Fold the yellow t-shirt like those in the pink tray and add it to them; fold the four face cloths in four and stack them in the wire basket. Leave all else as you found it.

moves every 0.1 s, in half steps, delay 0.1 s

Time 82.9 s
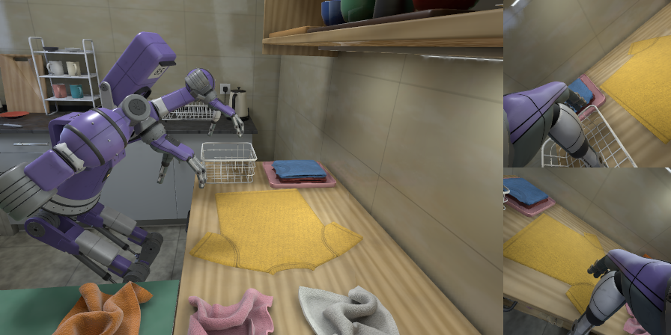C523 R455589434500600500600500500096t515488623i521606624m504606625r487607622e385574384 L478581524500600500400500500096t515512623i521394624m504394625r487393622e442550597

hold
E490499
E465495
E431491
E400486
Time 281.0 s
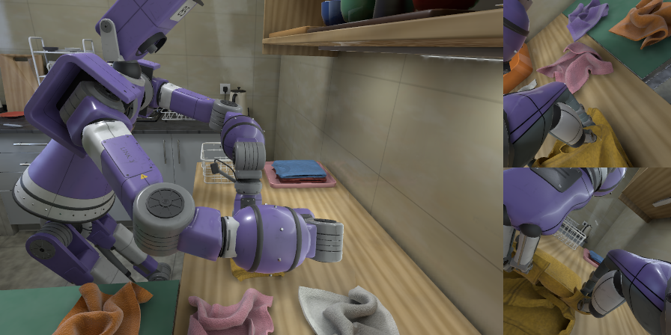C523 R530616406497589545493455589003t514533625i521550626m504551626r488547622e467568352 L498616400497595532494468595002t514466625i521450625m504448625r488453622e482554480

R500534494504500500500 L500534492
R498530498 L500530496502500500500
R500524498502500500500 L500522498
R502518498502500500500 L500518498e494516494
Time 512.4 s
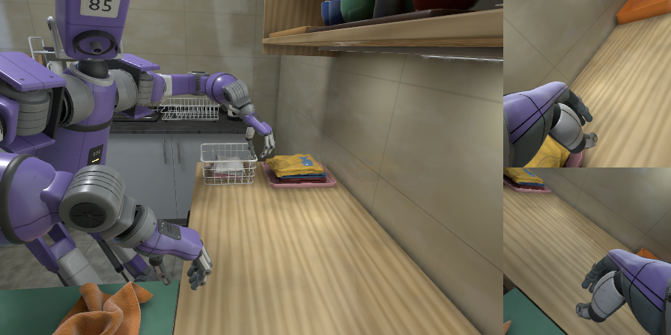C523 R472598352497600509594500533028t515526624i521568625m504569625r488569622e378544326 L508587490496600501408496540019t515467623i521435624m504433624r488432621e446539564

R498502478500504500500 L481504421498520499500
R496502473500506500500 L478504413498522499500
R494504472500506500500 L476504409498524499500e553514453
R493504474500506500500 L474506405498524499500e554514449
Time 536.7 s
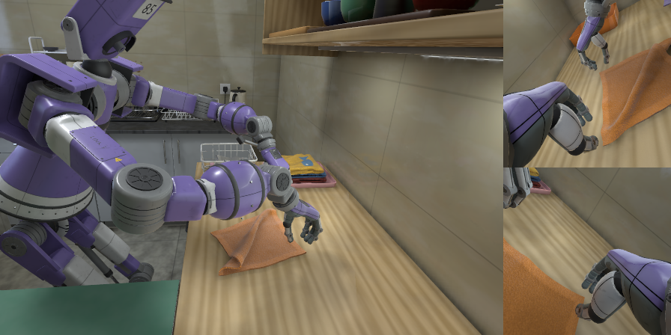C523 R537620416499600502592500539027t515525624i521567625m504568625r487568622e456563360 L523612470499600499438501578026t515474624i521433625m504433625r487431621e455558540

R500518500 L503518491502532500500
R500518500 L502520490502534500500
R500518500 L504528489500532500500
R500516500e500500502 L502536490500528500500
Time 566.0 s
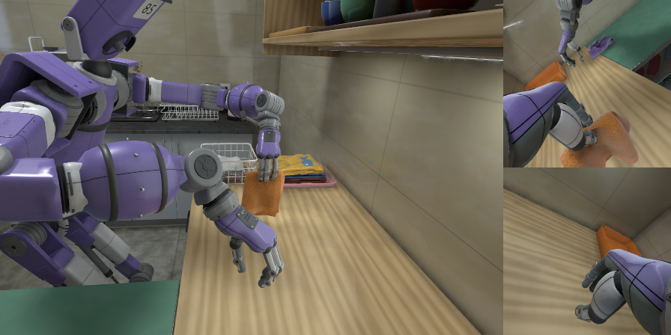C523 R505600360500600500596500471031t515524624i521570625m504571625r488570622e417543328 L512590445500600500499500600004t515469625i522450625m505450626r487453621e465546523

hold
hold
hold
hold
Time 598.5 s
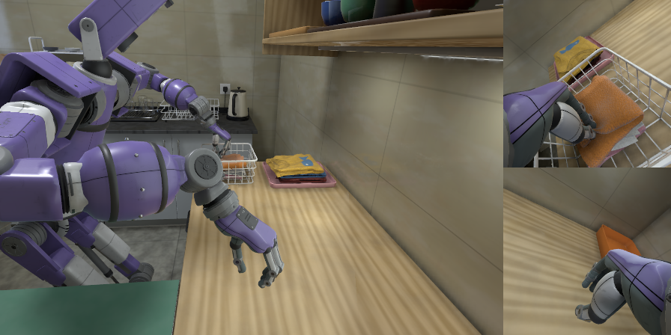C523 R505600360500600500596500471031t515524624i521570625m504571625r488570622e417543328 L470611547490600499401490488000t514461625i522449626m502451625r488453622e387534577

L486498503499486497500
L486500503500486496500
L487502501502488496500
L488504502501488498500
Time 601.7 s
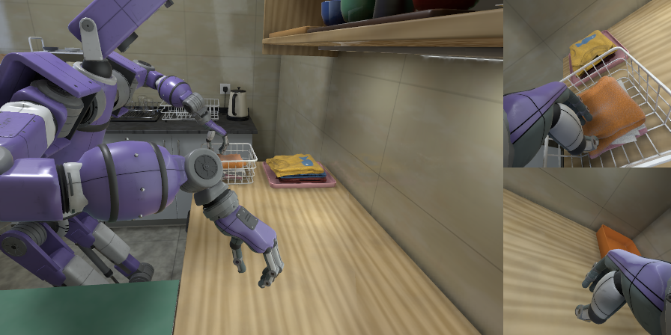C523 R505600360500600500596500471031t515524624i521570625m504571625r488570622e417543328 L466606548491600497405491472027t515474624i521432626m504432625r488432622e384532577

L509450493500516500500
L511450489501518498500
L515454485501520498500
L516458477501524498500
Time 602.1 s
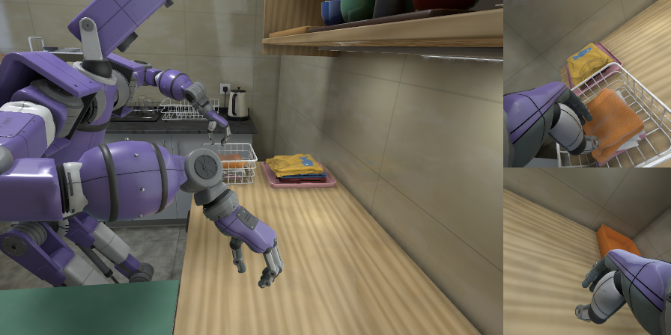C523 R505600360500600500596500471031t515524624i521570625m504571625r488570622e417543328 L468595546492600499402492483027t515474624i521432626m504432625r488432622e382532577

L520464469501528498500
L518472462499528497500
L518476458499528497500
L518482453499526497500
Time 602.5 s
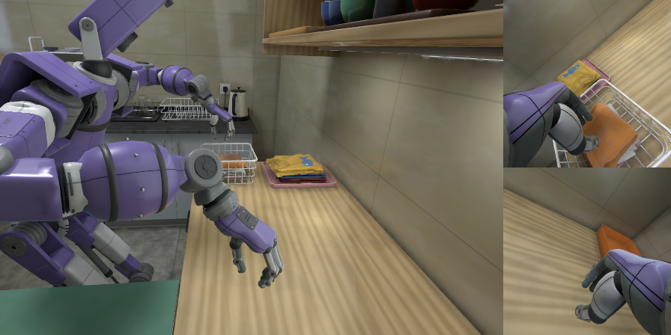C523 R505600360500600500596500471031t515524624i521570625m504571625r488570622e417543328 L472588539493600500400493503027t515474624i521432626m504432625r488432622e385532577

L517486451500524500500
L515490450500522500500
L513494453499520497500
L511496459499516497500
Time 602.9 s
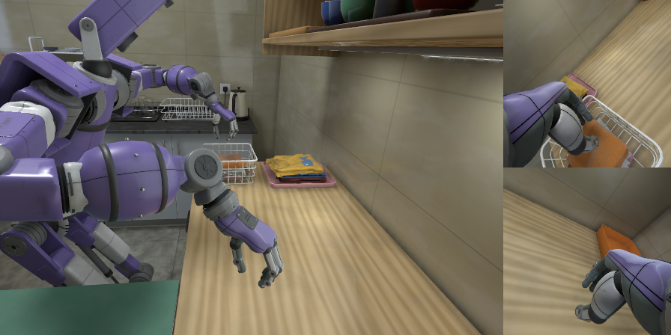C523 R505600360500600500596500471031t515524624i521570625m504571625r488570622e417543328 L476585529494600501402494521027t515474624i521432626m504432625r488432622e393535577

L509498469500512500500
L506500476500510500500
L504500484
hold
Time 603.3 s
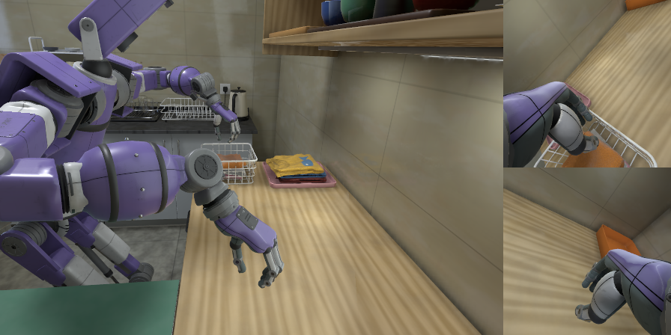C523 R505600360500600500596500471031t515524624i521570625m504571625r488570622e417543328 L477585523495600502405495529027t515474624i521432626m504432625r488432622e398536577

hold
hold
E491499
E469498
E437497
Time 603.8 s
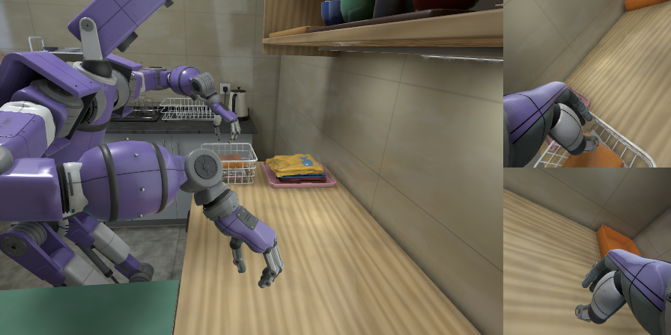C523 R505600360500600500596500471031t515524624i521570625m504571625r488570622e417543328 L478585522495600502404495529027t515474624i521432626m504432625r488432622e399537577

E402495
E375494
E358493
E355494
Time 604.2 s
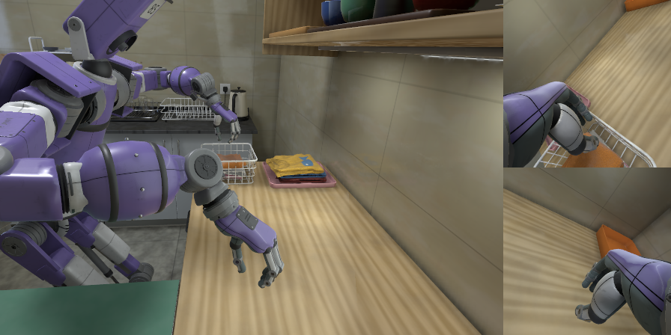C523 R505600360500600500596500471031t515524624i521570625m504571625r488570622e417543328 L478585522495600502404495529027t515474624i521432626m504432625r488432622e399537577

E364494
E385495
E418496
hold
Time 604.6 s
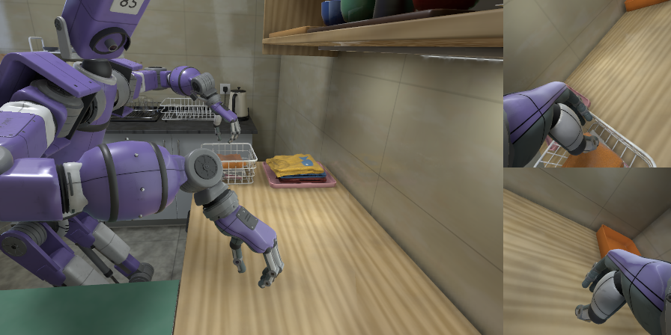C523 R505600360500600500596500471031t515524624i521570625m504571625r488570622e417543328 L478585522495600502404495529027t515474624i521432626m504432625r488432622e399537577

hold
hold
hold
hold
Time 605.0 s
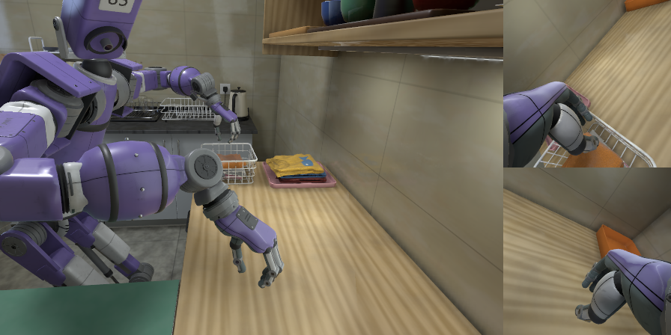C523 R505600360500600500596500471031t515524624i521570625m504571625r488570622e417543328 L478585522495600502404495529027t515474624i521432626m504432625r488432622e399537577

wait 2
R495500491 L505500493500506500500
R489502481 L511500485499510498500
R481504469500498500500 L518500477499514498500
R475506461500494500500 L521500472500518500500
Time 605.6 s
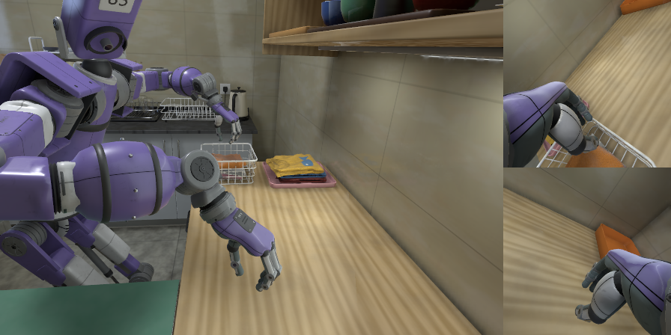C523 R504600358500600500596500471031t515524624i521570625m504571625r488570622e415542327 L479585520496600501406496534027t515474624i521432626m504432625r488432622e400537577

R467508449500494500500 L527502467500524500500
R465512440500494500500 L532502463499528498500
R464514439500494500500 L533502459497530497500
R464516439500492500500 L535504460497530497500e550510484
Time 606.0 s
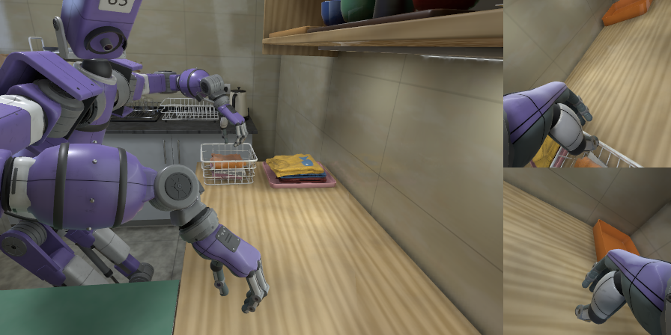C523 R497602346500600500597500476031t515524624i521570625m504571625r488570622e406536325 L485585513496600502414496551027t515474624i521432626m504432625r488432622e409540575

R466518437500492500500 L536504462500530497500e550508484
R466520437500494500500 L536504462500530497500e553506482
R467522439500494500500 L536508462499530498500e554510478
R467520439500492500500 L537508463499530498500e552516475
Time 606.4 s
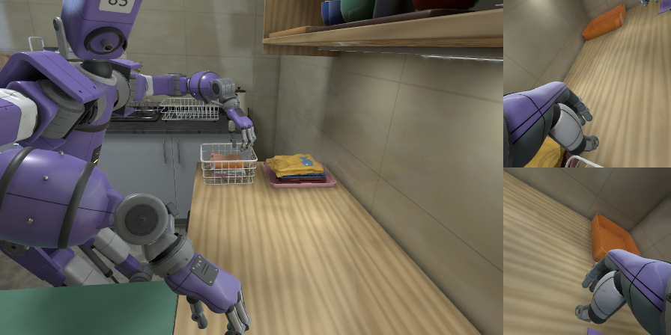C523 R489607333500600500598500481031t515524624i521570625m504571625r488570622e398530325 L493586505498600502427498569027t515474624i521432626m504432625r488432622e421542572

R468522438500494500500e480488501 L540512464499530498500
R468526438501494502500 L540518464499530498500
R470528439501494502500 L541522465499528498500
R471532444500492500500 L540522466499528498500
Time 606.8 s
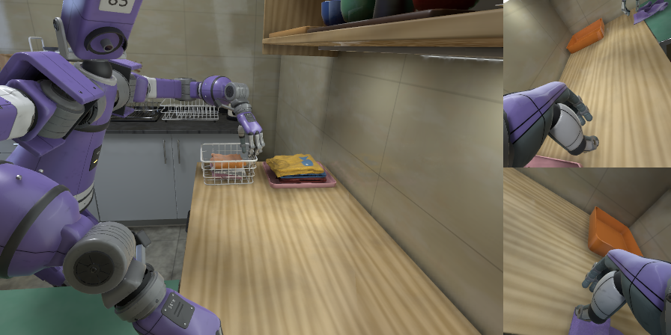C523 R482612319500600501599500486031t515524624i521570625m504571625r488570622e394527325 L502590496499600501446499584027t515474624i521432626m504432625r488432622e435547564

R479538460 L536522472499526498500
R489542475499496498500 L530520477499522498500
R497538490 L523516483500516500500
R499528498498498501500 L517510489500512500500
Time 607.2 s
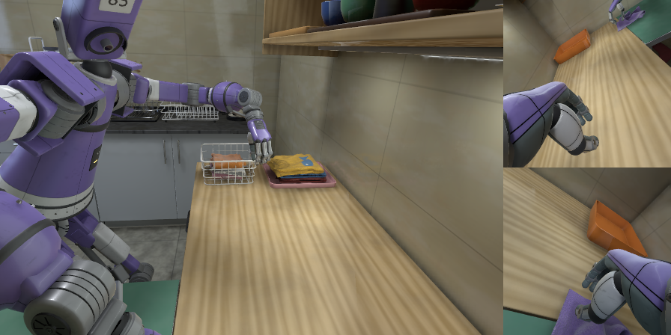C523 R479620312501600500599499489031t515524624i521570625m504571625r488570622e395529325 L509594491500600500461500592027t515474624i521432626m504432625r488432622e443550557

R498516501 L508506494
hold
L500500500
hold
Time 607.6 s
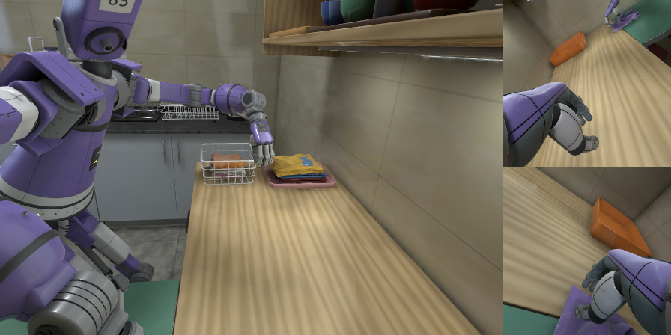C523 R479622312500600500599500490031t515524624i521570625m504571625r488570622e396530325 L510595490500600500464500593027t515474624i521432626m504432625r488432622e444551556

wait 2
R499508498
R497516497
R499522498
R500524497
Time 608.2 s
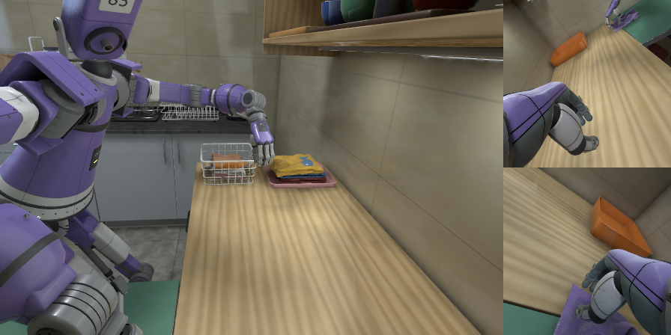C523 R479624312500600500599500490031t515524624i521570625m504571625r488570622e397531325 L510595490500600500463500593027t515474624i521432626m504432625r488432622e444551556

R500524500
R500520500
R500512500
hold
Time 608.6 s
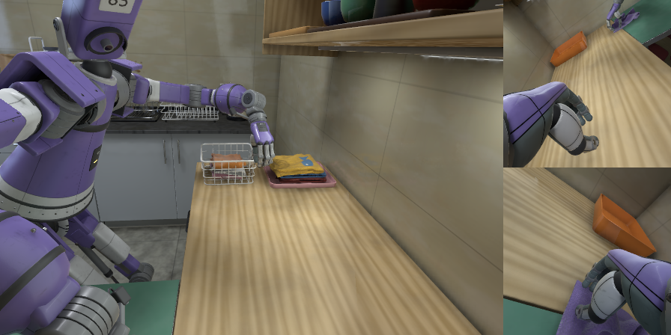C523 R479629312500600500599500490031t515524624i521569625m504570625r488570622e399533325 L510595490500600500463500593027t515474624i521432626m504432625r488432622e444551556

Rm500499501
Ri500501500
Rt500502500i500497500m500498500r500497500
Rt500504500i500495500m500495500r500495500
Ri500495500m500495500r500495500
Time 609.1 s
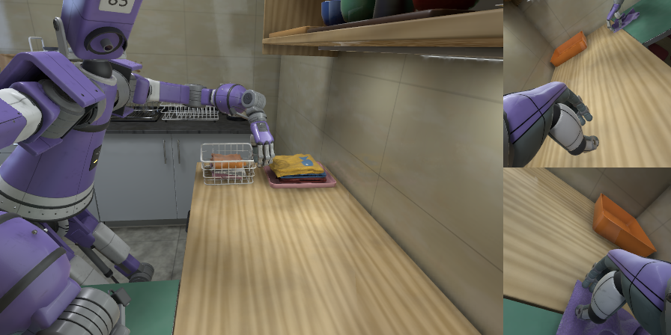C523 R479629312500600499599500490029t515524624i521568625m504569625r488569622e399533325 L510595490500600500463500593027t515474624i521432626m504432625r488432622e444551556

Rt500504500i500494500m500495500r500495500
Rt500504500i500495500m500495500r500495500
Rt500505500i500494500m500495500r500495500
Rt500505500i500494500m500495500r500495500
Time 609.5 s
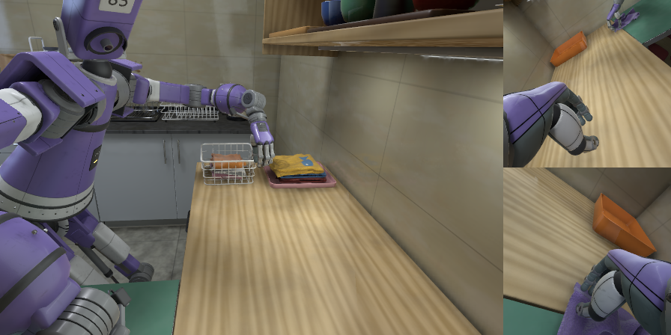C523 R479629312500600499599500490018t515528624i521561626m504561625r488561622e399533325 L510595490500600500463500593027t515474624i521432626m504432625r488432622e444551556

Rt500505500i500494500m500495500r500495500
Rt500505500i500494500m500495500r500495500
Rt500505500i500493500m500495500r500495500
Rt500506500i500493499m500495500r500495500
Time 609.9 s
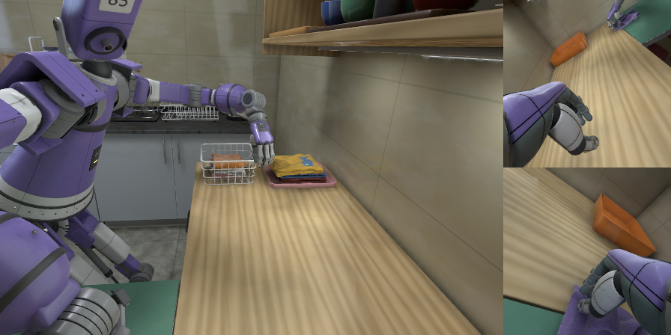C523 R479629312500600499599500490007t515533625i521554626m504555625r487555622e399533325 L510595490500600500463500593027t515474624i521432626m504432625r488432622e444551556

Rt500507500i500493498m500495500r500495500
Rt500508499m500495500r500494500
Rt500503499i499497499m500494500r500495500
Rt501514496i499493498m500497498
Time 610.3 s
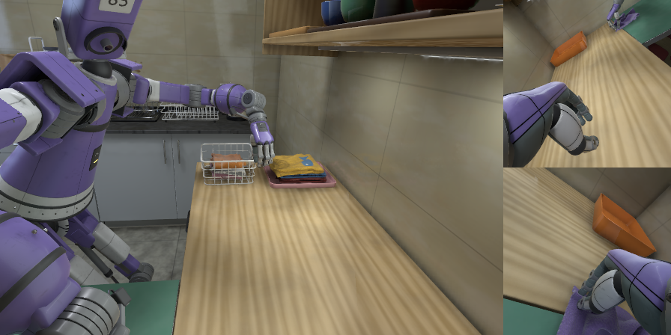C523 R479629312500600499599500490002t515534626i522551626m504551626r487549622e399533325 L510595490500600500463500593027t515474624i521432626m504432625r488432622e444551556

Rt503530488i498484493m501493495
Rt505543478i497476488m501490493
Rt506545475i497474486m501488493
hold
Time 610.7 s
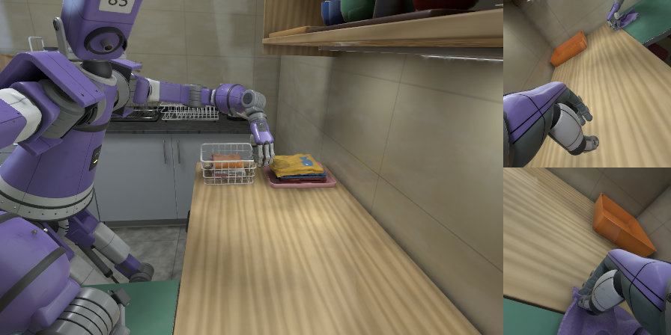C523 R479629312500600499599500490000t515538625i521551626m504550625r487547622e399533325 L510595490500600500463500593027t515474624i521432626m504432625r488432622e444551556

hold
hold
Ri497473486m501487493
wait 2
R500496503
R502488506t505544475
R508480509
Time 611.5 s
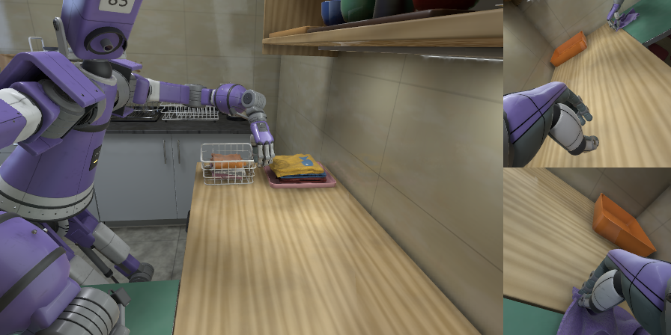C523 R479628312500600499599500490000t516538625i521551626m505550625r487547622e399533325 L510595490500600500463500593027t515474624i521432626m504432625r488432622e444551556

R512476514
R512478521502498499500
R513486525500496500500
R514490522
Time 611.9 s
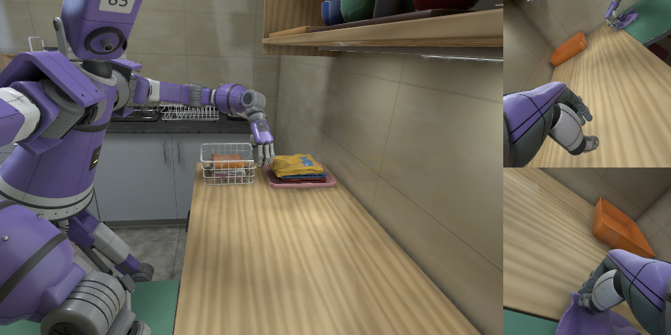C523 R481624315500600500600500490000t516538625i521551626m505550625r487547622e398531325 L510595490500600500463500593027t515474624i521432626m504432625r488432622e444551556

R511496519500498500500
R506498510
hold
hold
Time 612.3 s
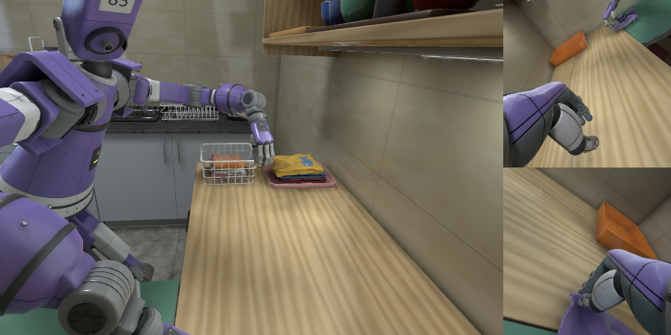C523 R483623319500600500600500492000t516538625i521551626m505550625r487547622e398531325 L510595490500600500463500593027t515474624i521432626m504432625r488432622e444551556

hold
hold
R505500509
R513500518500498500500
R518502527
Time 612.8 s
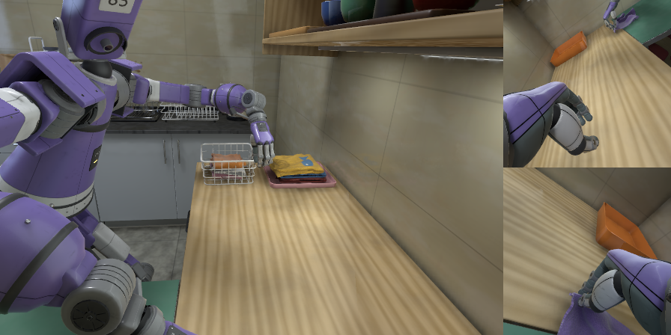C523 R484623320500600500600500492000t516538625i521551626m505550625r487547622e399532325 L510595490500600500463500593027t515474624i521432626m504432625r488432622e444551556

R521502532500496500500
R526500541
R531500549500496500500
R534500555500494500500
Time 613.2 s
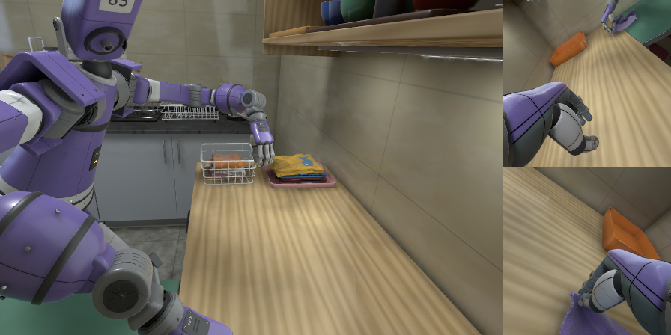C523 R489623328500600500600500495000t516538625i521551626m505550625r487547622e401534325 L510595490500600500463500593027t515474624i521432626m504432625r488432622e444551556

R536500564500492500500
R534500568500494500500
R532500572500494500500
R528500576500492500500
